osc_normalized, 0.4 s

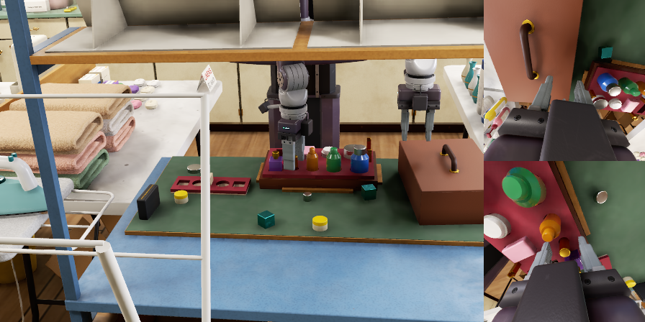R 448 20 76, 0 -1 -100, 96 -28 1, 54. L 466 322 157, 0 0 -100, -1 -100 0, 45. Base. Camera 1955 171 750, -90 -17 -40, -16 98 -6

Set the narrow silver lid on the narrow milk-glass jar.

[-0.044, -0.201, 0.283, 0.004, 0.005, -0.089, -0.16, 0.000, 0.000, 0.000, 0.000, 0.000, 0.000, 0.05, 0.000, 0.000, 0.000]
